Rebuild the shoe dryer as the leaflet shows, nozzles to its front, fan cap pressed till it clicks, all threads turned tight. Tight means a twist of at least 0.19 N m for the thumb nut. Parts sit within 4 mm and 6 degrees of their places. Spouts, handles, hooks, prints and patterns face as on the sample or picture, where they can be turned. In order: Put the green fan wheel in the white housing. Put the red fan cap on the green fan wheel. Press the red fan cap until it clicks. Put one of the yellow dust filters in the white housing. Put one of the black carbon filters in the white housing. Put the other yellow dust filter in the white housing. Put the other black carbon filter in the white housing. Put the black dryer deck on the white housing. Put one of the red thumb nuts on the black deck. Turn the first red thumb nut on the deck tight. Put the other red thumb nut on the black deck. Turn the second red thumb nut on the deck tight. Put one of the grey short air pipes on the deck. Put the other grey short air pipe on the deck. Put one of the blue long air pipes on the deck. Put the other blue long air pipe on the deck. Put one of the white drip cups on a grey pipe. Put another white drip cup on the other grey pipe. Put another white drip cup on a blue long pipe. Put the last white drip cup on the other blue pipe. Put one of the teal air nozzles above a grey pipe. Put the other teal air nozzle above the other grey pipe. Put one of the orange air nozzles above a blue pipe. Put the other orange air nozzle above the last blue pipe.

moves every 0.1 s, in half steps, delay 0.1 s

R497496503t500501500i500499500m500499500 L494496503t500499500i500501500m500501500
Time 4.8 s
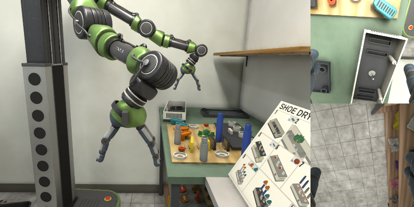C511 R482557381500600500600500495126t500425646i512574647m488574647e446467439 L549539584499600500400499505126t500575645i512426647m488426647e486452592

R502498507497500497500t500509500i500491500m500491500 L494502500498498496500t500491500i500509500m500509500
R509498514491502492500t500512500i500488500m500488500 L496512496497494492500t500488500i500512500m500512500
R521498536485502487500t500511500i500489500m500489500 L494526489492490485500t500489500i500511500m500511500
R530494562479504478500t500510499i500490499m500490499 L492536485489484479500t500489500i500511500m500511500
R533490595480504474500t500511500i500489500m500489500 L485540481483480474500t500489500i500511500m500511500
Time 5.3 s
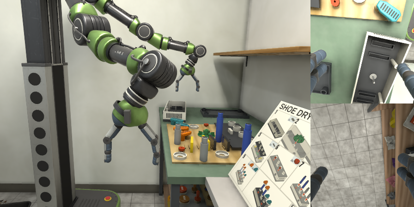C511 R486558385506600493600494494104t500439646i512560647m488560647e442476447 L549542582506600497400506500105t500562646i512440647m488440647e480460593

R529486619482504473500t500511500i500489500m500489500 L476540478480478471500t500489500i500511500m500511500
R523482632485502472500t500512500i500488500m500488500 L461530475479476470500t500489500i500511500m500511500
R515480638488500475500t500511500i500489500m500489500 L446520473476474470500t500497500i500502500m500502500
R506480638490500475500t500511500i500489500m500489500 L428502472475474471500t500488500i500509500m500509500
R496480637495498476500t500503500i500498500m500498500 L411486473472476472500t500499500i500501500m500501500
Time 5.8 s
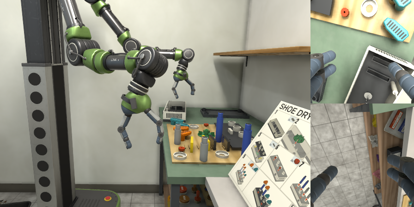C511 R491554410524595482597475494071t500455646i512543647m488543647e425492471 L542548576528595486405525481080t500549646i512452647m488452647e457482596

R486478637496498478500t500512498i500491499m500491499 L395468472472478474500t500489499i500509499m500509499
R476476636499496477500t500502500i500499500m500499500 L386452474471480476500t500502500i500500499m500500499
R468476633499496480500t500512498i500491499m500491499 L381440476474482479500
R459476631502496480500t500498500i500499500m500499500 L382432478474484481500t500504500i500497500m500497500
R449476627504496484500t500498500 L387430481477488484500
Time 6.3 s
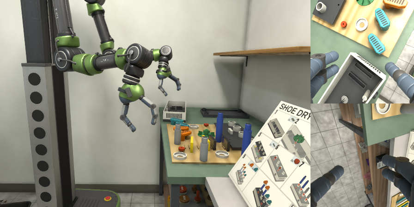C511 R487550438538590481592460497053t500466645i512536646m488536646e405497487 L520539571546585474414535462073t500546646i512455646m488455646e424496599

R440476622505496486500i500502500m500502500 L393428484478490488500
R430476618508496488500 L409436487483494489500
R423478611508496491500 L429448489485496492500
R414478606508496494500 L453464492
R407480599510496495500
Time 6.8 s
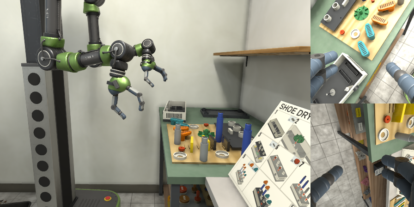C511 R473545462546588485588453497060t500461645i512538646m488538646e381495496 L502526568554578467419536453075t500546646i512455646m488455646e403497600

R399482592511496499500 L490492499
R393482584511496502500
R389482577512496505500
R383484569509496508500
R380486561509496511500
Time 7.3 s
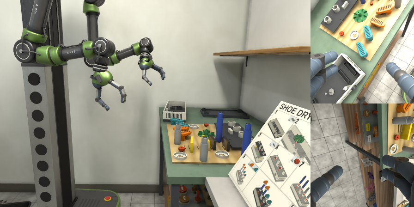C511 R452541480545589492589455496060t500461645i512538646m488538646e357487497 L501525568554577466419535453075t500546646i512455646m488455646e402497600

R381486551509498514500
R394488542508498512500
R414490529506498511500
R441494520
R468496509503500506500
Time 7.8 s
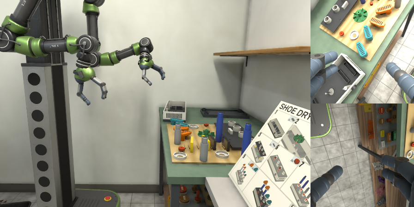C511 R431539488538592497592462495060t500461645i512538646m488538646e340476492 L501525568554577466419536453075t500546646i512455646m488455646e402497600

hold
R497498500501500501500
hold
hold
hold
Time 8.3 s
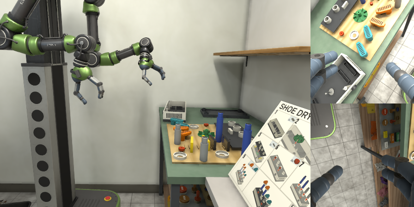C511 R429539489537593498593463495060t500461645i512538646m488538646e339475492 L501525568554577466419536453075t500546646i512455646m488455646e402497600

B501500499
B504501492
B511502480
B519504466
B527505454
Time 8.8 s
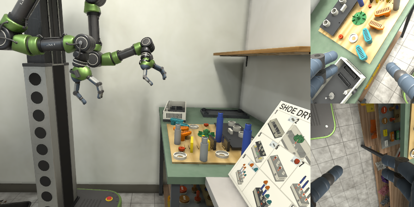C511 R429539487537593496592463490060t500461645i512538646m488538646e341475495 L505525562552577464417536457075t500546646i512455646m488455646e409497600

B533506442
B538506433
B541507427
B544507423
B545507421
